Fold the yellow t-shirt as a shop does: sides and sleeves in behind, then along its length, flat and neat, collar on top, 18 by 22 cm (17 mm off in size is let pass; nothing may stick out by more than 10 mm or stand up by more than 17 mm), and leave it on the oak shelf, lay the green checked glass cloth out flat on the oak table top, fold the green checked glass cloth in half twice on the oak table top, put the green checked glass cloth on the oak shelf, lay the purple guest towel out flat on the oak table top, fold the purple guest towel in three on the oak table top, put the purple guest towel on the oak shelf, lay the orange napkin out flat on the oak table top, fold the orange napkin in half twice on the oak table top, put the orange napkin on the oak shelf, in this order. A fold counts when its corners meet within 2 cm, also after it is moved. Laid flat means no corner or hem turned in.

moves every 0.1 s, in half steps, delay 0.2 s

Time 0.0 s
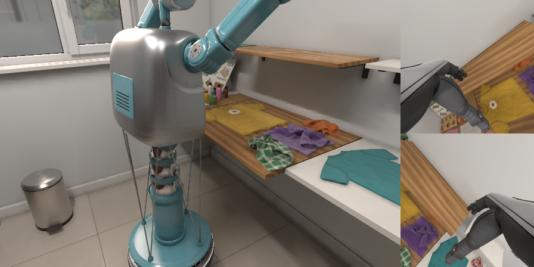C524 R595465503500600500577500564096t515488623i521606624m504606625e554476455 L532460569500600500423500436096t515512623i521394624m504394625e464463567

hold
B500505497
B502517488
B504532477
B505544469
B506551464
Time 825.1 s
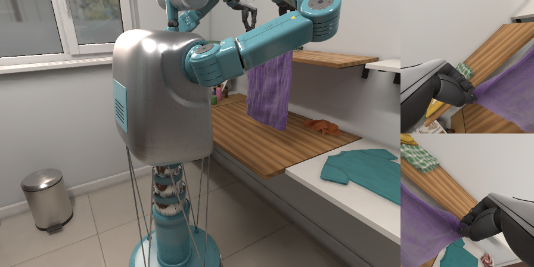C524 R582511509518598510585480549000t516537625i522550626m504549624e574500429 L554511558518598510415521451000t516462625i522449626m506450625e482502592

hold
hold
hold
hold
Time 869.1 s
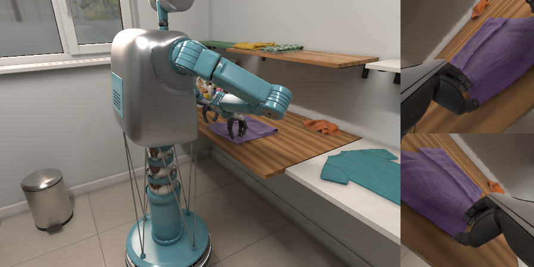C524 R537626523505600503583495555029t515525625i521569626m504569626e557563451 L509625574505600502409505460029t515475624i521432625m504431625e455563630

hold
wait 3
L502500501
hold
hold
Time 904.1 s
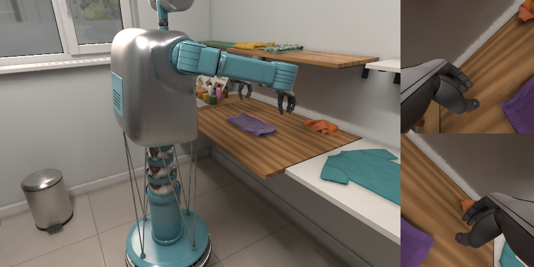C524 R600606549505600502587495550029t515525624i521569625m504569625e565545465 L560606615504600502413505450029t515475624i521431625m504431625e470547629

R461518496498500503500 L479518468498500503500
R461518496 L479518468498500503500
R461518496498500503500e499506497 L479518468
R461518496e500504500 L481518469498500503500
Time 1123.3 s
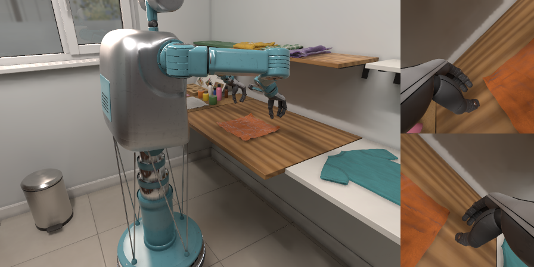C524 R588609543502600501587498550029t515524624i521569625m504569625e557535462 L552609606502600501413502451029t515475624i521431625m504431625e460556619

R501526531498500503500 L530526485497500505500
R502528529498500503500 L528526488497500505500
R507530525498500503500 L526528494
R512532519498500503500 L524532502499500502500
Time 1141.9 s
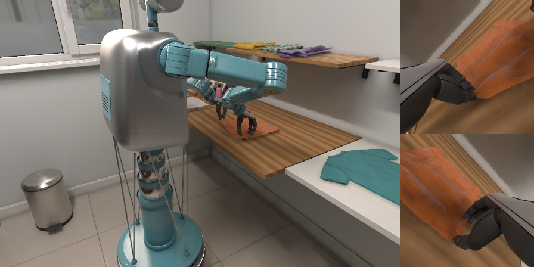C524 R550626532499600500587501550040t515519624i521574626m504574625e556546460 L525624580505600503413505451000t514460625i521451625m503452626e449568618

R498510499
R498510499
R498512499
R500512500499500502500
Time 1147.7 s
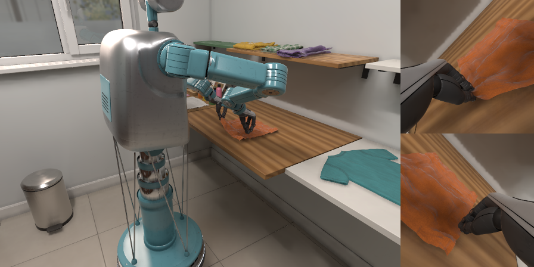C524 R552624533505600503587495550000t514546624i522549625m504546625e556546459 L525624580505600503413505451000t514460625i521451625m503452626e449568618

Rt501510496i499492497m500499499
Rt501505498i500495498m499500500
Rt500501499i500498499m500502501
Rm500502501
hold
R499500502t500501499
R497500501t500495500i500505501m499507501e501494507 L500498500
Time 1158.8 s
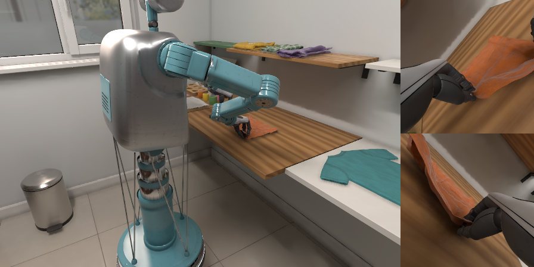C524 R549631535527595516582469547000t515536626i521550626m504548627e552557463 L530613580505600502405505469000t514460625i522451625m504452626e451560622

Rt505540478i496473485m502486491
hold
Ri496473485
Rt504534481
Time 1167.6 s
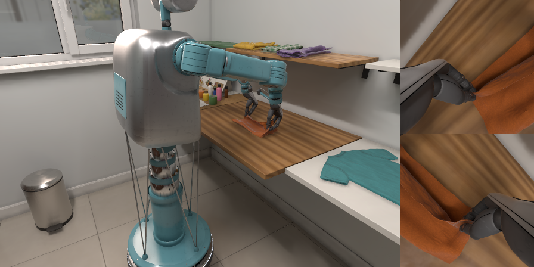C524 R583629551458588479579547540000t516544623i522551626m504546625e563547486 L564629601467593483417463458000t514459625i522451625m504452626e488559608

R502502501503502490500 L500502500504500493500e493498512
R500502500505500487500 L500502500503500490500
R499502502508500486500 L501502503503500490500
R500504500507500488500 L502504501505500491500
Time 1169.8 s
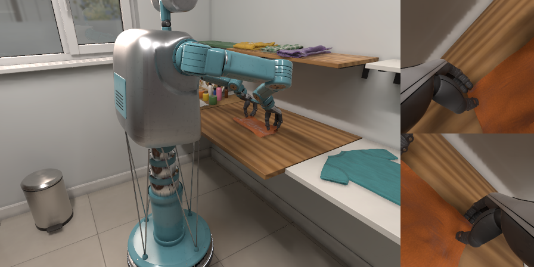C524 R588629553497600499589503545024t515527624i521567626m504566626e566546477 L568629603498600499411497455023t515472624i521434626m504434625e479564616

R514502508505500491500 L509502505503500490500
R516504509505500491500 L510502506505500491500
R516504509505500491500e498504508 L512502507504500493500
R514506508504500493500 L510504506503500495500
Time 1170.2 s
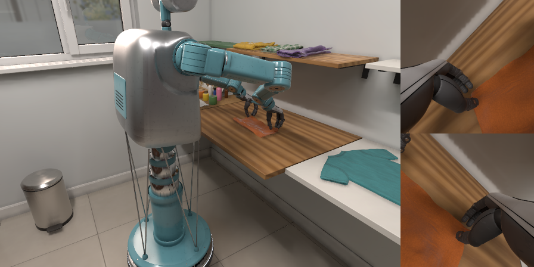C524 R591629555505600503589494545022t515528624i521566625m504565625e565548477 L570629604506600503411506455023t515472624i521434625m504434625e478565616

R510506506503500495500 L509504505503500495500
R508508502 L507506504
R506508501 L505506503e506496497
hold
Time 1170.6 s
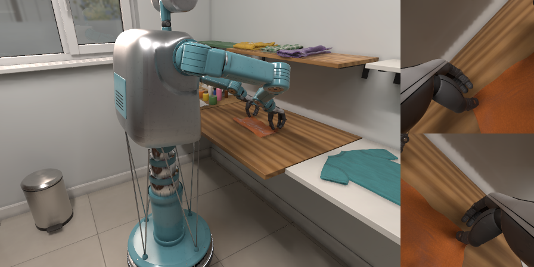C524 R594630557510599506589488545022t515528624i521566625m504565625e565549479 L572630605510599505411512455023t515472624i521434625m504434625e478566615

hold
hold
R500498500t500497500i500503500m500504500 L500496500t500503500i500497500m500497500
R500494500t500493500i500507500m500507500 L500492500t500506500i500493500m500493500
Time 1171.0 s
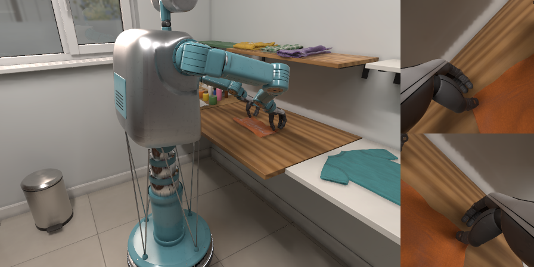C524 R595631557511599506589488545022t515528624i521566625m504565625e565550479 L573631606511599505411512455023t515472624i521434625m504434625e479566614

R501486498499500502500 L499486502500502500500t500506500
R502478497 L498480503499504502500i500496500
R501474494499496502500 L494474506498508503500
R500472488498490503500 L489472507498512503500
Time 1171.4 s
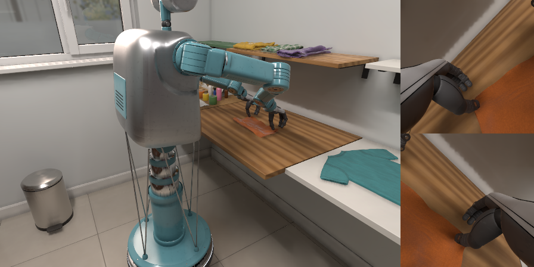C524 R595629557510599505589489545034t515522624i521572625m504572625e565549479 L573629606511599505411512456034t515478624i521428625m504428625e478565615

R499474478498484503500 L479472513498516503500
R499476469496478502500 L471476518500522504500
R499478462495474504500e513464454 L465478521500526504500
R500478461495470504500e510460450 L462480522499526506500
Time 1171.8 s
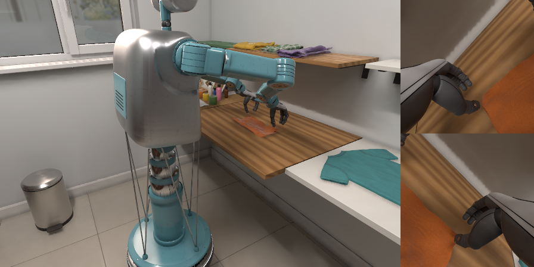C524 R595623553508600505585491552036t515521624i521572625m504572625e567544474 L569623608509600503407509465035t515478624i521428625m504428625e475561620

R498480460497470505500e507464451 L461480524499526506500
R498480460497470505500 L461480524499528506500
R499480458495470504500 L461480524499528506500
R498480460495470504500 L463480525499528506500
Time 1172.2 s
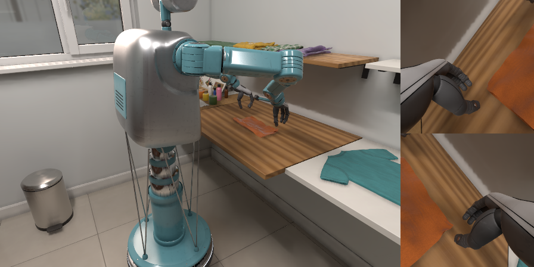C524 R594619544504600503572495570036t515521624i521572625m504572625e569537463 L561618613505600502401506484036t515478624i521428625m504427625e467556628

R498482464497474505500 L466482522499524506500
R499484469497478505500e498478471 L471484518498520503500e479474516
R500490479496484502500e497490477 L480490511498514503500
R500494488499490502500e499502486 L489494507499508502500
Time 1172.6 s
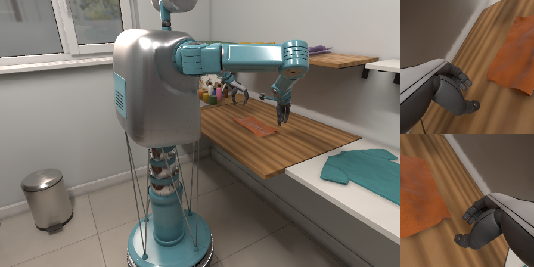C524 R594614536501600501556499583036t515521624i521572625m504572625e569529455 L553614617501600500400501503036t515478624i521428625m504427625e460550633

Re500502493 L495498504499504502500
hold
hold
hold
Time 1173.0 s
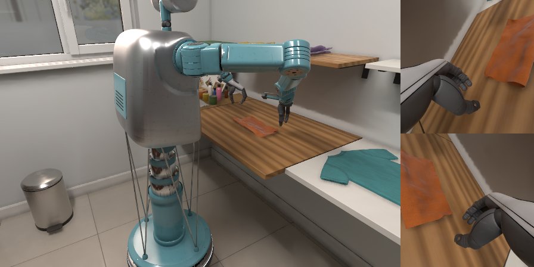C524 R594613534500600501550500586036t515521624i521572625m504572625e569528451 L551613619500600499400500509036t515478624i521428625m504427625e458547635

R497502498498498499500t500497500i500503500m500503500 L501502494502502501500t500503500i500498500m500498500
R492502498499494497500 L504502489502504501500i500497500m500497500
R485502498499486497500 L508500474500510500500
R478504499499480497500e499502490 L513502461500514500500
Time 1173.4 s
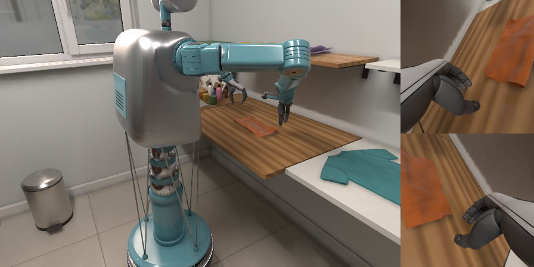C524 R593613534500600500549500587039t515520624i521574625m504574625e569528452 L551613618500600500401500510038t515480624i521427625m504427625e458547635

R471504497499476497500e498508487 L517502450500518500500
R467504497500472496500 L520502442500522500500
R464504498500470496500e498500492 L521502440500522500500
R465506496500470496500e498504487 L521504440500522500500
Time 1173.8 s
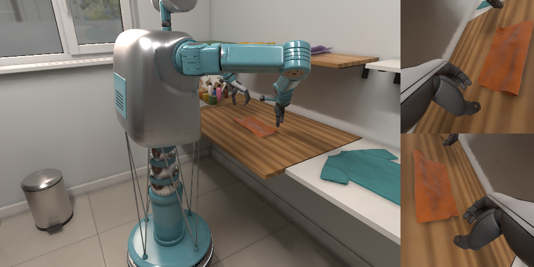C524 R588614533503600500535499593042t515518624i521575625m504575625e569529450 L554613609500600500402500521041t515481624i521425625m504425625e462548633

R465506496500470496500e499502490 L521504440500522500500
R465506496500470496500e499502495 L521502440500522500500
R464504498499470497500e499504495 L521500440498522499500
R463506497499470497500e499510495 L521502440498522499500
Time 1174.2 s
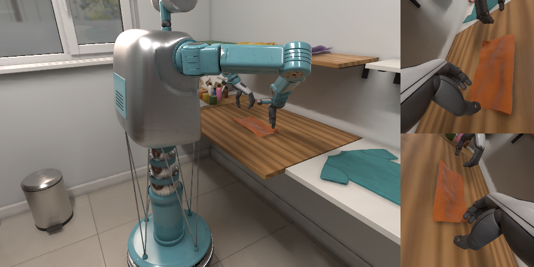C524 R581615533506600501513498599042t515518624i521575625m504575625e568530448 L559614596500600500407500537041t515481624i521425625m504425625e470549629

R465506496500470496500e498512492 L521504440500522500500
R465504496500468496500e499506495 L521502440500524500500
R465504496500468496500 L519504439500524500500
R464506498499470495500 L521504440500522500500
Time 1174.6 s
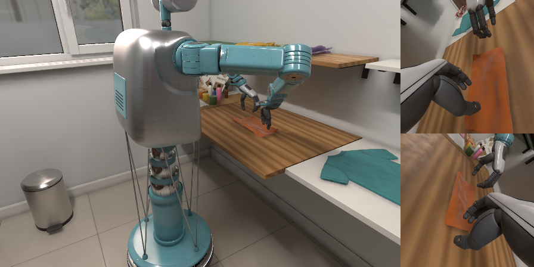C524 R574616532509600503491498600042t515518624i521575625m504575625e568531446 L563615583500600500415500552041t515481624i521425625m504425625e477550624

R464506498499472495500 L522502441500522500500
R466506499499472497500 L521504440500522500500
R470506504499478497500 L522506439500524500500
R476508509499484497500 L524510435500524500500
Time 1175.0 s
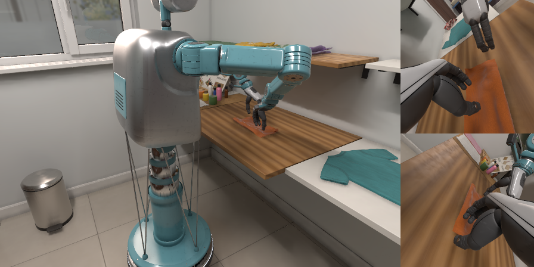C524 R566617532512599505469499595042t515518624i521575625m504575625e568532446 L567615571500600500425500566041t515481624i521425625m504425625e485552616

R479508516 L526512434500526500500
R484508521500496500500 L528514435501526498500
R488508521 L526514439501524498500
R491506520 L521512447500520500500
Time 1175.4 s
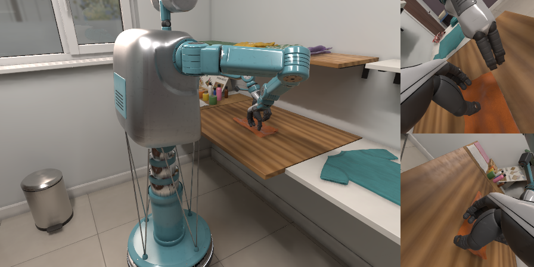C524 R561619534513599505460500592042t515518624i521575625m504575625e568533449 L573618557499600500439500579041t515481624i521425625m504425625e494555604

R493504512 L515508465500514500500
R496502507 L509506480498508499500
R498502503
hold
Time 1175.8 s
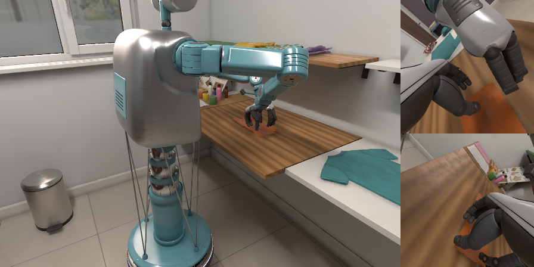C524 R559620537513599505459500591042t515518624i521575625m504575625e569534453 L577620547500600500450500586041t515481624i521425625m504425625e500556589

hold
L500500500
B501500500
B509499500
B523497499
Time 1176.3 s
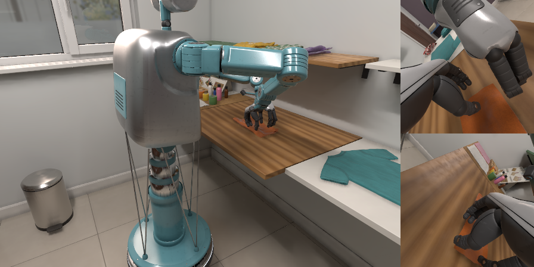C524 R559620538513599505459500591042t515518624i521575625m504575625e569534454 L577620546500600499450500587041t515481624i521425625m504425625e501557587

B532496499
B531496500
B518497500
hold
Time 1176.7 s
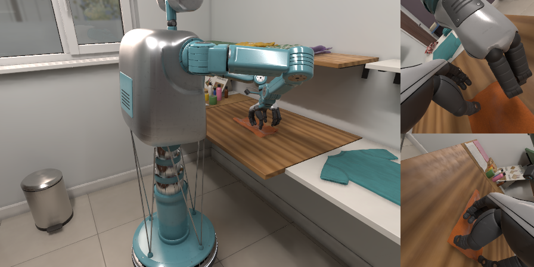C524 R567620541513599505460500591042t515518624i521575625m504575625e577534457 L585620549500600499450500587041t515481624i521425625m504425625e509557590

hold
hold
hold
hold
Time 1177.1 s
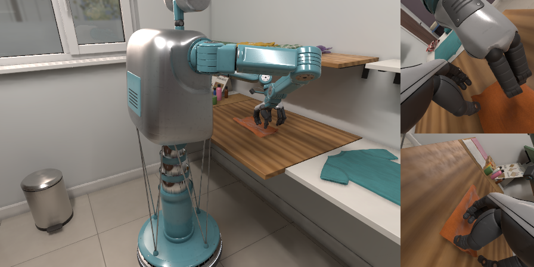C524 R571620542513599506460500591042t515518624i521575625m504575625e581534458 L589620551500600500450500587041t515481624i521425625m504425625e513557592

hold
hold
hold
R500504500t500498500i500502500m500502500 L500504500t500503500i500498500m500498500
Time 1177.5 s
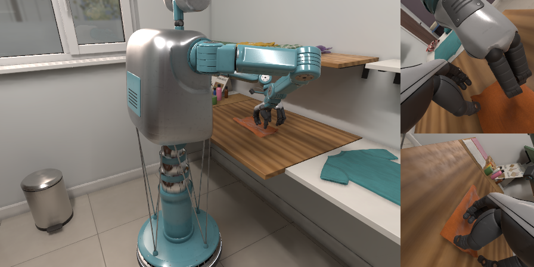C524 R571620542513599505460500591042t515518624i521575625m504575625e581534458 L589620551500600499450500587041t515481624i521425625m504425625e513557592

R500506500 L500508500
R499514502502500501500 L500514500502500501500
R501522503503500502500 L502522501503500502500
R501528503503500502500 L502528501503500502500
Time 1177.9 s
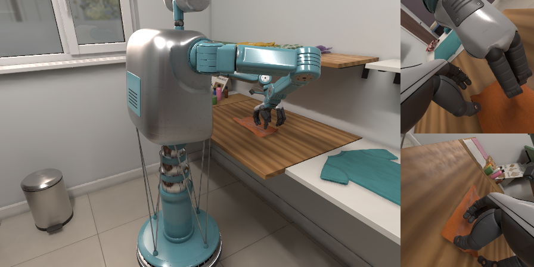C524 R571621542513599505460500591044t515517624i521577625m504576626e581535458 L589621551500600499450500587044t515483624i521423625m504423625e513557591

R499528502504500500500 L500530500503500502500
R499524502 L499526502504500500500
R499522502502500501500 L499522502
R500520500 L500518500
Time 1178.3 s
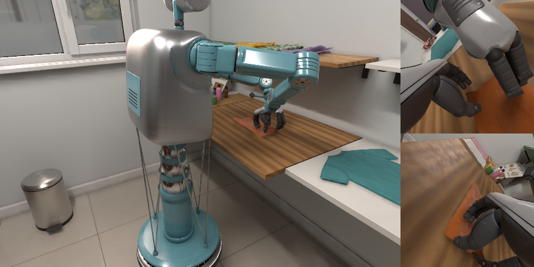C524 R571626543512599508460497591045t515517624i521577625m504577626e580539459 L589626551498600502450498587046t515484624i521423625m504423625e514558586

R500516500 L500518500
R502514501 L501516503
R500512500 L499512502
R500508500 L500508500
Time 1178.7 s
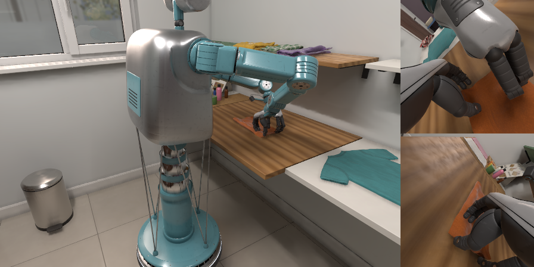C524 R571631543511599509460497591045t515517624i521577625m504577626e580542460 L589631552499600503450497587046t515484624i521423625m504423625e514560583

R500504500 L500506500
R500502500
hold
hold
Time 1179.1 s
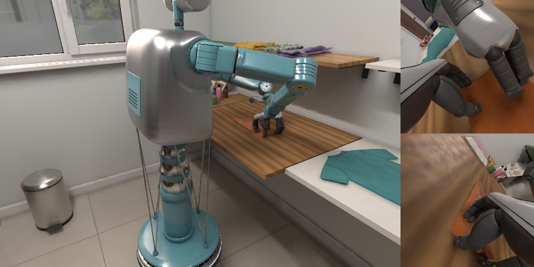C524 R571632543511599509460496591045t515517624i521577625m504577626e580543460 L589632552499600503450497587045t515484624i521423625m504423625e514560580

R499504502t500506500i500495500m500494500 L500504504t501494500i500505500m500505500
R498504503t500512500i500489500m500488500 L500504507t501488500i500511500m500511500
R497504505t500509500i500492500m500492500 L498504508t501495500i500503500m500501500
R496504507t502515497i500492498m500496498 L497504510t501484497i499511498m500505499
R495504509t504529491i500484495m500492496 L497504510t502471490i499520494m500509497
